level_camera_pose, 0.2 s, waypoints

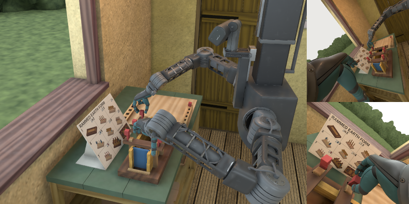R -63 882 1583, 4 100 1, -95 3 32, 32, tips 15 23 124, 24 70 125, 7 70 126, -10 41 59. L -19 671 974, -11 96 24, 38 26 -89, 96, tips 15 12 123, 21 -106 124, 4 -106 125, -13 -107 122. Base. Camera 1104, 0 46 89, 100 0 0
R484721646504600501405503532032t500500500i500500500m500500500r500500500 L495668494489596524538526411096t500500500i500500500m500500500r500500500 B500500500

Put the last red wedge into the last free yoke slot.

R484721646504600501405503532034i500502500m500501499r500499506
